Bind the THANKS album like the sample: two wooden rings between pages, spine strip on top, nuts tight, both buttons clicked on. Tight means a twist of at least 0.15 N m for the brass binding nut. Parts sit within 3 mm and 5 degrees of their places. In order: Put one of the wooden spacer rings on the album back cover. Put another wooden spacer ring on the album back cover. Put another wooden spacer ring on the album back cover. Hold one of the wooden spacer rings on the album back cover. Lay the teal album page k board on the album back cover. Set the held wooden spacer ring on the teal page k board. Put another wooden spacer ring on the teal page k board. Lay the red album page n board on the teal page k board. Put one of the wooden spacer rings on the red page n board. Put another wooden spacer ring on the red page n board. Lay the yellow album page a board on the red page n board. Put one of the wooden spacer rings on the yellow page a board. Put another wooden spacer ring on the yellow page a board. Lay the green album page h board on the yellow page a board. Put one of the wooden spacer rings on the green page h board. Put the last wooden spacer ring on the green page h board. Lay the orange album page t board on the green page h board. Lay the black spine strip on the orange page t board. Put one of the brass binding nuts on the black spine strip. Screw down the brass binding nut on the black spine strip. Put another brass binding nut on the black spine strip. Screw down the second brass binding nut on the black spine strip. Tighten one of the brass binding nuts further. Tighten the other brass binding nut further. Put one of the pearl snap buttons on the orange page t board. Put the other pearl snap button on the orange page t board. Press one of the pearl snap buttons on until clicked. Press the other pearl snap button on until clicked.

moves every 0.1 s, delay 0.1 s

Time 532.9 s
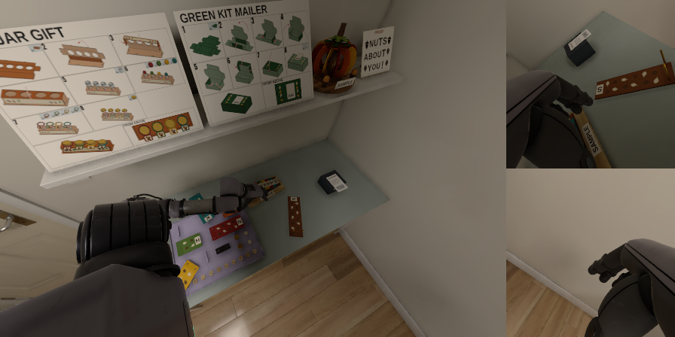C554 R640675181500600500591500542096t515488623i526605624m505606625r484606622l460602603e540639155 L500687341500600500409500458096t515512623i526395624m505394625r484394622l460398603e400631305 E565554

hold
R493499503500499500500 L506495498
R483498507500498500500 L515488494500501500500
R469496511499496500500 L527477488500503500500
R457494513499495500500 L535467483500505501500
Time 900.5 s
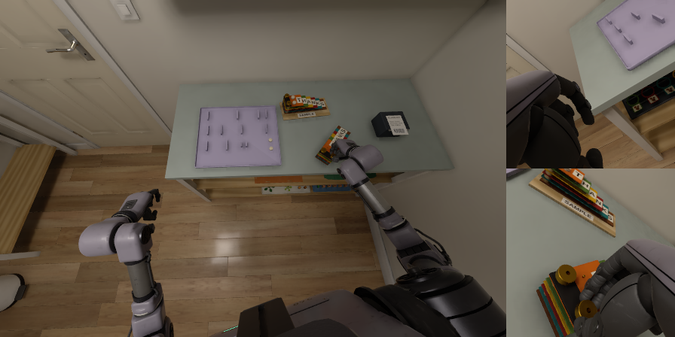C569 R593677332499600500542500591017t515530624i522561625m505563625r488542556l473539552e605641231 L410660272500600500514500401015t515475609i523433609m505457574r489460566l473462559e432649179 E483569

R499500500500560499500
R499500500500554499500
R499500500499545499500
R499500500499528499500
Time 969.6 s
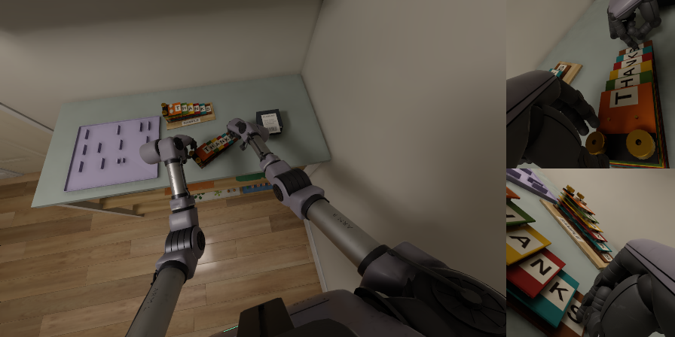C569 R471694372473594522428465560000t521544580i520537619m505543575r489540566l473537560e528622280 L428678337500600500473500404031t515476625i523430626m505430625r489460566l473462559e450637241 E483569

L501501499t500495500i500505500m500503501
Lt500494500i499506500m500504501
Lt500494500i499507500m500505500
L500501499500501500500t501500500i499507500m500506500
Li499507500m500506500
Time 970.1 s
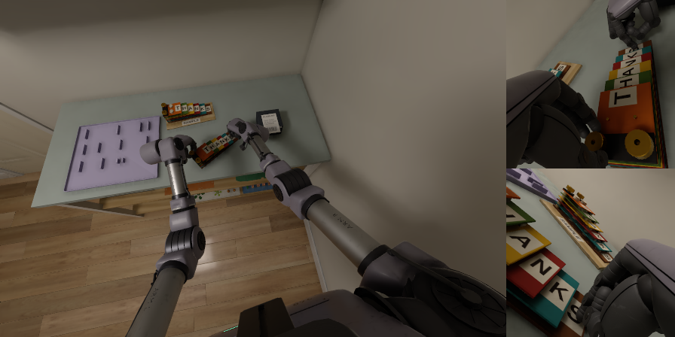C569 R471694372473594523428465560000t521544580i520537619m505543575r489540566l473537560e528622280 L428678337500600500472500404021t515472625i522437626m505436626r489460566l473462559e450637241 E483569

Li500502499m500506499
L500501499500501500500t500498499i500504498m500501499
L500501498500502500500t501481494i499511496m500507496r500500499l500500499
L500501498500508500500t503466487i498519493m500514493r500500497l500500497
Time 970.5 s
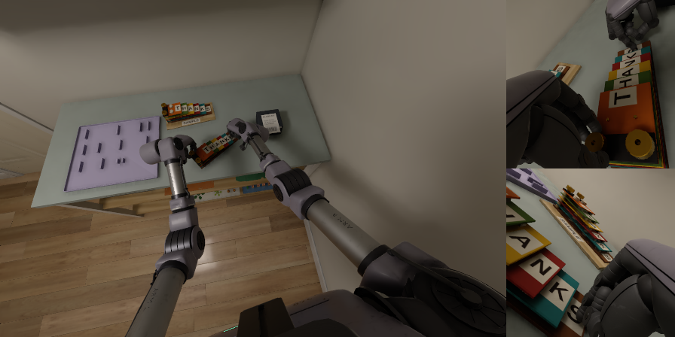C569 R471694372473594522428465560000t521544580i520537619m505543575r489540566l473537560e528622280 L428678337500600500470500404018t515471624i522438626m505439625r489460566l473462559e450637241 E483569

L500500499500515500500t504463484i498522492m500517492
L500500499500521500500t504471489i498519493m500514494r500500497
L500500499500523500500r500500497l500500498
L500500499499521500500t503468486i498521492m500515493l500500498
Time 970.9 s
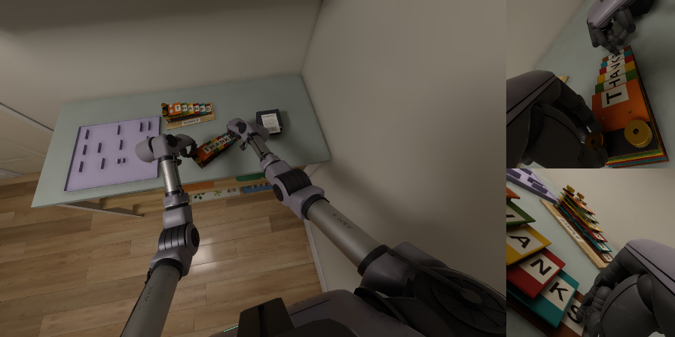C569 R471694372473594523428465560000t521544580i520537619m505543575r489540566l473537560e528622280 L428678337500600501447501415015t517469624i522439626m505440625r489460562l473462556e444633244 E483569

L500500499499516500500t503464482i498523490m500516491r500500497l500500498
Ri500505503 L501500499500510500500t502461480i498525489m500518490l500500498
L501500499i498526488r500499497l500499498
Lt500462480r500499497l500499498
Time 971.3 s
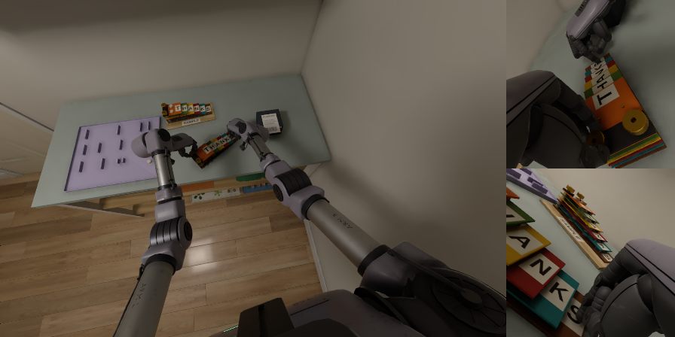C569 R471694372473594523428465560000t521544580i520536619m505543575r489540566l473537560e528622280 L428678337500600500435500424014t519468624i522439626m505441625r488459559l473462554e441630247 E483569

Ll500499498
Lt499470487i498520492m500514493
Lt499489497i499507498m500505498r500500501l500500501
Ri500506503 Lt500501500i500499500m500499500
hold
Lm500499500
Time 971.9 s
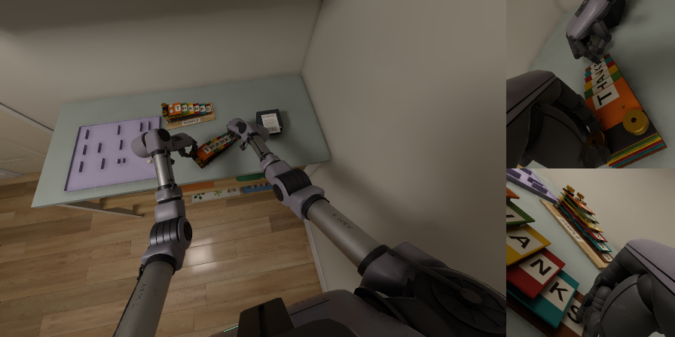C569 R471694372473594522428465560000t521544580i520536619m505543575r489540566l473537560e528622280 L428678337500600500435500424018t519471624i522437626m505439625r488459558l473461553e442630247 E483569

Ri501507503 Lt500500499i500499500
Lt500502500i500497500m500498500
Lt499505499i501492499m500493499r500501503l500501502
Ri500505504 Lt497507500m500491499r500501505l500501504
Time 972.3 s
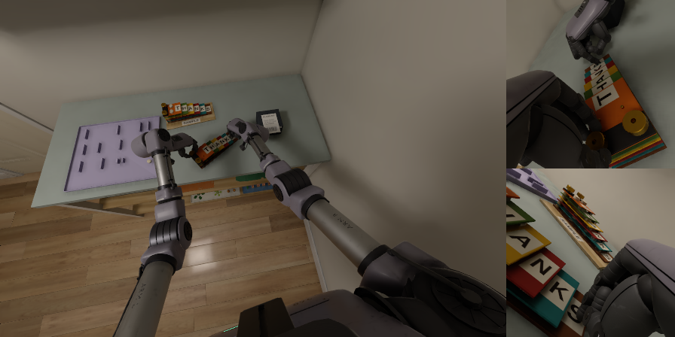C569 R471694372473594522428465560000t521544580i520538619m505543575r489540566l473537560e528622280 L428678337500600500434500424024t519473624i522434626m505436625r488459558l473461554e441630247 E483569

Ri500505504 Lt497504500i500496499m500494500r500501506l500501504
Ri500505503 Lt498501501r500500505l500500504
Ri500504502 Lt499499501m500500501r500500503
Ri500505502 Lr500500502
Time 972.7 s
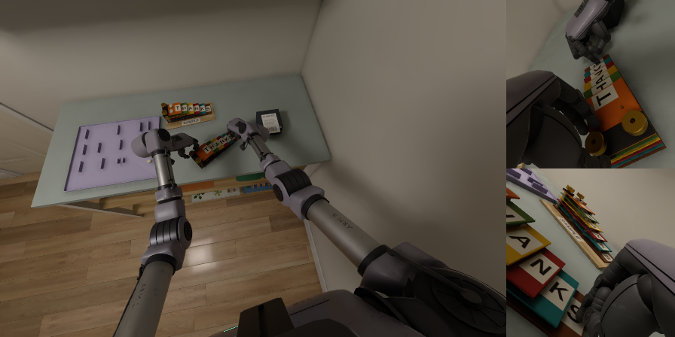C569 R471694372473594522428465560000t521544580i520536619m505543575r489540566l473537560e528622280 L428678337500600500434500425033t516477624i523430625m505430625r489460565l473462559e441630247 E483569

Ri501507503 L500500499t499499500
hold
Ri501508504
hold
Ri501507504 L501499499
Ri500506504 L503493496500497500500
L508489492500493500500
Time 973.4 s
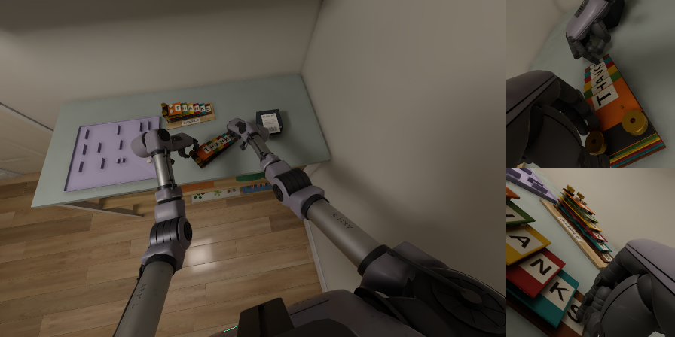C569 R471694372473594522428465560000t521544580i520537619m505543575r489540566l473537560e528622280 L428678337500600500435500424032t515476624i523430625m505430625r489460566l473462559e442631246 E483569

L515491485500486500500
Ri500506503 L520496480499481500500
L518499480499482500500
Ri501507503 L513499485500486500500
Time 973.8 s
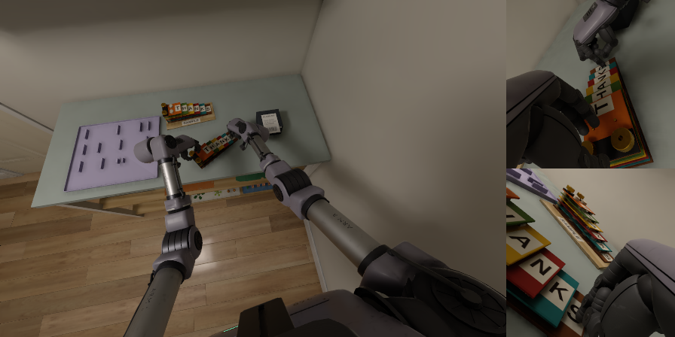C569 R472693372473594522428465560000t521544580i520537620m505543575r489540566l473537560e528622280 L435674330500600500454500411032t515476624i523430625m505430625r489460566l473462559e453639237 E483569

Ri501508503 L507499492500492500500
Ri501509504
Ri501510505
hold
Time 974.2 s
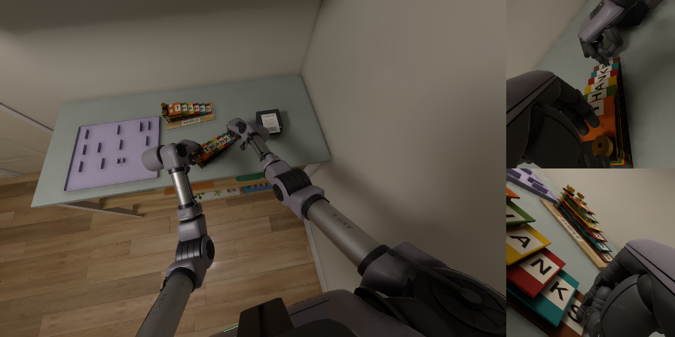C569 R471693372473594522428465560000t521544580i520537619m505543575r489540566l473537560e528622280 L436674328500600500460500408032t515476624i523430625m505430625r489460566l473462559e456641235 E483569

Ri501509505 L500502499
L500508499
L501514499
L501511500
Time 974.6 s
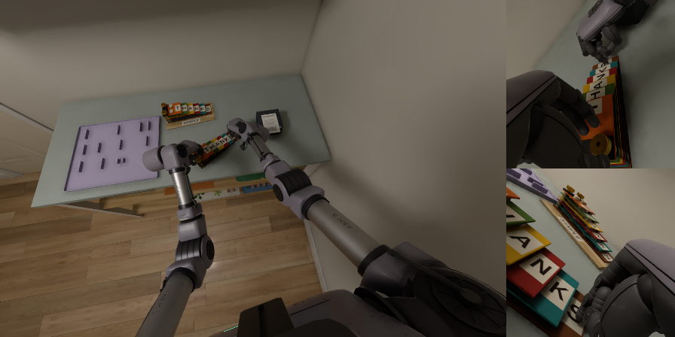C569 R472693372473594522428465560000t521544580i520537620m505543575r489540566l473537560e528622280 L437677328500600500460500408032t515476624i523430625m505430625r489460566l473462559e456641234 E483569

Ri501510504
Ri501510504 L499500500
Ri501512505
hold
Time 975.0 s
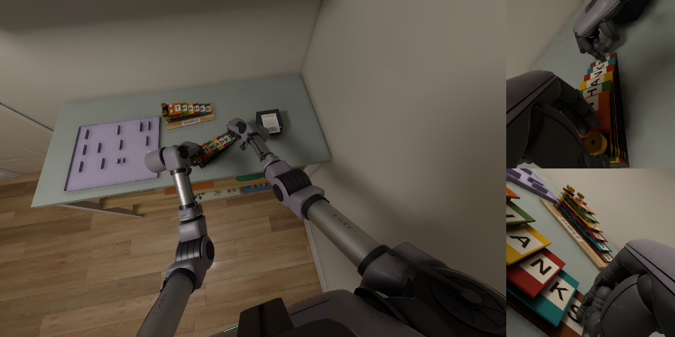C569 R472694372473594522428465560000t521544580i520538619m505543575r489540566l473537560e528622280 L437678328500600500460500408032t515476624i523430625m505430625r489460566l473462559e456641234 E483569

hold
Ri501511505 Lt500496500i500502500m500504500
L500501500t500495500i500504500m500505500
Ri501510505 L500501500500501500500t500495500m500506500
Lt500495500i500504500m500506500
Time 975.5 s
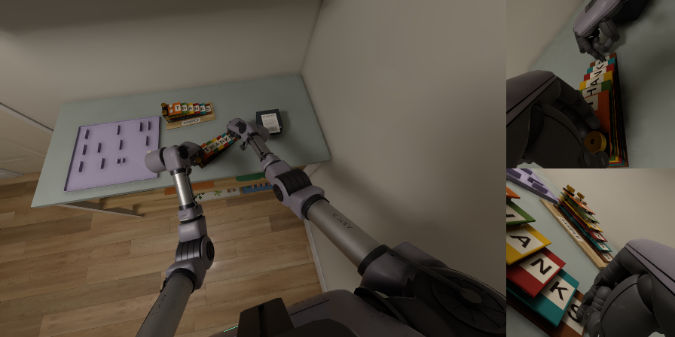C569 R472694372473594522428465560000t521544580i520538619m505543575r489540566l473537560e528622280 L437678328500600500460500408023t515472624i522433625m505435626r489460566l473462559e456641234 E483569

Ri501509505 Lt500496500i500504500m500506500
Lt500501500i500504501m500501500
Ri501509504 L500500500500501500500i500504500m500500499
L500500500500503500500i500505500
